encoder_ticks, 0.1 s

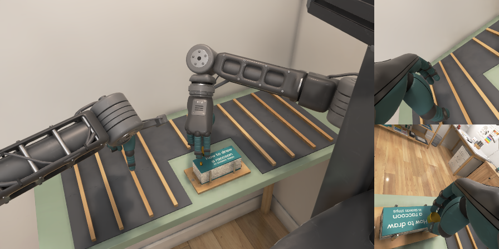R joints 75 8 -72 57 106 -103 -100, 525 4 911, 0 1 -100, -87 49 1, 20, tips 15 29 124, 24 64 125, 6 64 126, -10 41 58. L joints 90 56 -93 121 51 -77 77, 536 198 947, 2 1 -100, -99 -12 -2, 61, tips 15 -9 124, 24 -85 125, 6 -85 125, -10 -40 66. Torso joints 365. Base. Camera -22 193 1469, 75 -20 -63, -31 -95 -6
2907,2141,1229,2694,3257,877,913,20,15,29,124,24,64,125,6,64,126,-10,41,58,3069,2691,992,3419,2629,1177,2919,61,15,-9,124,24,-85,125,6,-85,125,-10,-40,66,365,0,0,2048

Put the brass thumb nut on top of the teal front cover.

2928,2118,1179,2689,3286,859,855,5,15,38,122,23,61,125,6,59,124,-10,41,58,3068,2691,992,3419,2628,1178,2919,61,15,-9,124,24,-84,125,6,-85,125,-10,-40,67,365,0,0,2048
